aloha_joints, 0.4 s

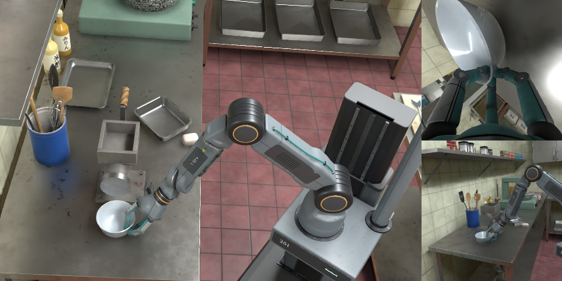R joints 57 44 111 121 26 64, 455 -474 43, 58 -33 -75, -15 86 -50, 5, tips 0 -11 147, 5 9 144, -9 5 146. Torso joints 503. Camera 1201 209 1569, -59 -34 -73, -58 81 9
[1.000, 0.775, 1.945, 2.116, 0.456, 1.121, 0.03, 0.000, -0.011, 0.147, 0.005, 0.009, 0.144, -0.009, 0.005, 0.146, 0.503]

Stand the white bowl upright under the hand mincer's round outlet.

[1.010, 0.715, 1.998, 2.088, 0.455, 1.141, 0.54, 0.000, -0.051, 0.146, 0.045, 0.026, 0.146, -0.043, 0.025, 0.146, 0.503]
